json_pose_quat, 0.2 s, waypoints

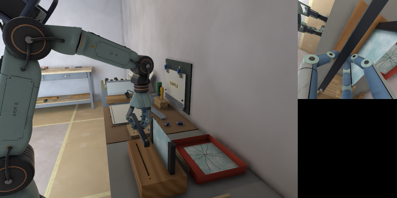R 394 111 1046, -2 1 -100, 100 -1 -2, 11, tips 0 -30 145, 5 1 146, -6 1 145. Base. Camera 239 -539 1374, 26 92 -30, 96 -28 -2
{"arm": {"position": [0.394, 0.111, 1.046], "rotation": [0.009, -0.709, -0.705, 0.003], "gripper": 0.011, "thumb": [0.000, -0.030, 0.145], "index": [0.005, 0.001, 0.146], "middle": [-0.006, 0.001, 0.145]}, "base": [0.000, 0.000, 0.000]}

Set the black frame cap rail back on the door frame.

{"arm": {"position": [0.445, 0.116, 1.045], "rotation": [0.004, -0.714, -0.700, -0.001], "gripper": 0.017, "thumb": [0.000, -0.017, 0.141], "index": [-0.015, -0.009, 0.132], "middle": [0.014, -0.008, 0.132]}}
